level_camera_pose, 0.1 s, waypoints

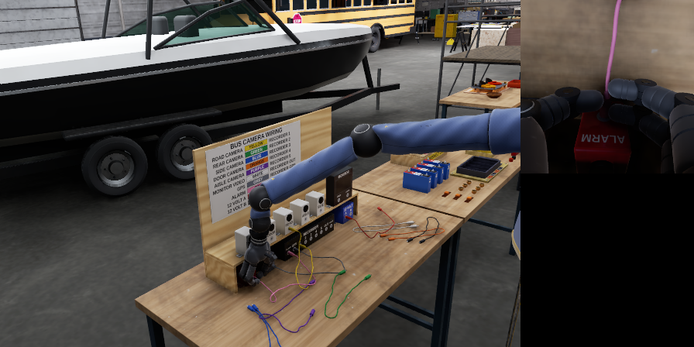R -64 981 1457, -10 99 9, -69 0 -72, 4, tips 0 -16 158, 15 10 160, -15 13 160. Base. Camera 1012, -2 35 94, 100 5 0
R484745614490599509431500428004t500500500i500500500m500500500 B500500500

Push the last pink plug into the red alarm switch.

R484745615490599509431500428000t500504499i500498499m500496499
